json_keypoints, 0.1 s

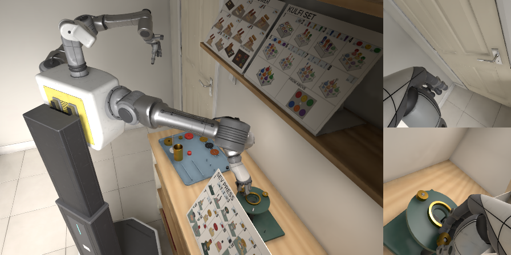R 284 -646 119, 0 0 -100, -57 -82 0, 17, tips 16 33 135, 26 66 136, 7 67 135, -11 47 60. L 661 82 488, 0 0 -100, -94 -35 0, 104, tips 9 10 133, 25 -112 135, 6 -113 135, -11 -113 131. Base. Camera -555 -843 1083, 70 40 -59, 49 -87 1
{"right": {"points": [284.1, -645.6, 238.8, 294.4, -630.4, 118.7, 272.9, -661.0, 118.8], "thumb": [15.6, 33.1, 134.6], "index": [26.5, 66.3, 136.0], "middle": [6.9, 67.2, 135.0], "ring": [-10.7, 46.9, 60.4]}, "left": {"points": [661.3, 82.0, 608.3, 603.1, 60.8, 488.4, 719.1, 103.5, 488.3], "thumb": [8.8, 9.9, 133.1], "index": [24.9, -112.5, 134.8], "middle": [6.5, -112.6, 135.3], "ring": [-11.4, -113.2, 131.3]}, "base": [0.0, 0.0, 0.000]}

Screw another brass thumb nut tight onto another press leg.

{"right": {"points": [284.4, -646.3, 238.5, 293.0, -639.8, 118.5, 274.5, -652.5, 118.6], "thumb": [18.7, 54.1, 126.6], "index": [23.3, 52.4, 131.0], "middle": [6.1, 57.3, 131.0], "ring": [-10.7, 46.1, 60.7]}, "left": {"points": [661.6, 81.6, 608.2, 603.4, 60.4, 488.3, 719.4, 103.1, 488.1]}, "base": [0.1, 0.1, 0.000]}
